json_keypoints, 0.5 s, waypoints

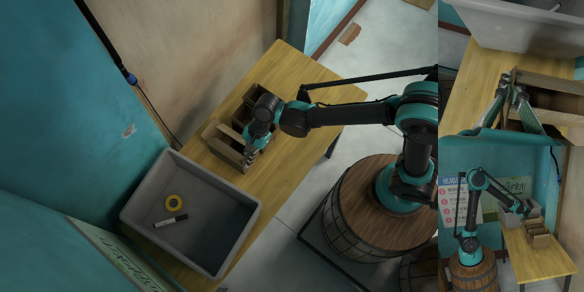R 680 236 128, -3 51 -86, 100 5 0, 1. Camera 345 534 1537, 30 -19 -93, -76 -64 -11
{"arm": {"points": [683.5, 174.7, 231.2, 669.4, 235.6, 128.2, 690.8, 236.8, 128.2]}}

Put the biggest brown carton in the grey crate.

{"arm": {"points": [659.4, 236.6, 410.7, 650.6, 298.5, 307.9, 670.6, 298.2, 307.9]}}
